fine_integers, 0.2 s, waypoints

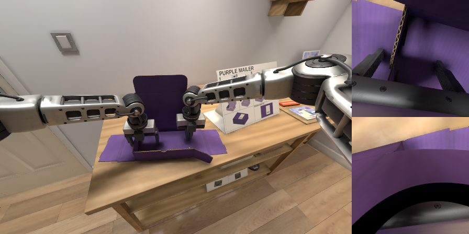R 479 -121 20, 1 0 -100, -7 -100 0, 3. L 479 76 16, 11 -1 -99, -6 -100 0, 99. Base. Head -8 38. Camera 123 -12 424, 78 -11 -61, -14 -99 0
47902,-12133,1990,-31393,1130,-92,302,47933,7592,1576,31305,-862,1734,9944,0,0,0,-1398,6646

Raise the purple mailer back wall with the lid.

48128,-11963,590,-31353,998,62,439,47982,7663,579,31341,-846,1611,9980,-20,2,4,-1377,6634
